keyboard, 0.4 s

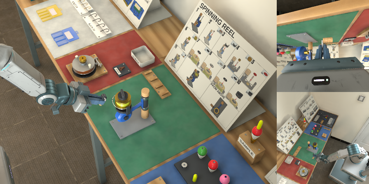R -137 1101 856, 75 59 31, -39 1 92, 4. Base. Camera 1168, 0 78 63, 100 0 0

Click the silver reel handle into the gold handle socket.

> d20 f11 s5 i5 q6 l9 x4
